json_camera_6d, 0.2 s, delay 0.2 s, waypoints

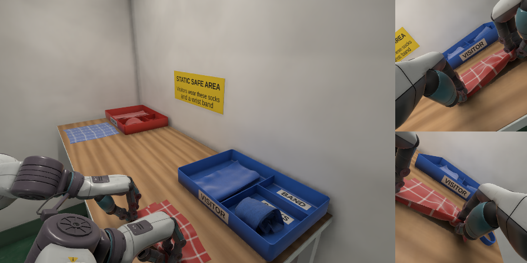R -71 287 499, 25 80 54, 72 -52 45, 0, tips 22 48 153, 31 63 155, 5 58 153. L -192 237 621, 28 82 50, -80 49 -34, 0, tips 21 -49 154, 30 -62 155, 6 -59 154. Base. Camera 477, 1 -93 -36
{"right": {"position": [-0.071, 0.287, 0.499], "rotation": [-0.644, -0.280, 0.712, 0.724, -0.525, 0.449], "gripper": 0.000, "thumb": [0.022, 0.048, 0.153], "index": [0.031, 0.063, 0.155], "middle": [0.005, 0.058, 0.153]}, "left": {"position": [-0.192, 0.237, 0.621], "rotation": [0.522, 0.309, -0.795, -0.804, 0.489, -0.338], "gripper": 0.000, "thumb": [0.021, -0.049, 0.154], "index": [0.030, -0.062, 0.155], "middle": [0.006, -0.059, 0.154]}, "base": [0.000, 0.000, 0.000]}

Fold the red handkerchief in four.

{"right": {"position": [-0.076, 0.286, 0.495], "rotation": [-0.645, -0.281, 0.711, 0.724, -0.524, 0.449], "gripper": 0.033, "thumb": [0.021, 0.029, 0.153], "index": [0.030, 0.086, 0.155], "middle": [0.006, 0.083, 0.154]}, "left": {"position": [-0.196, 0.236, 0.618], "rotation": [0.522, 0.310, -0.795, -0.805, 0.488, -0.338], "gripper": 0.032, "thumb": [0.021, -0.031, 0.154], "index": [0.030, -0.084, 0.155], "middle": [0.006, -0.087, 0.155]}, "base": [0.000, 0.000, 0.000]}
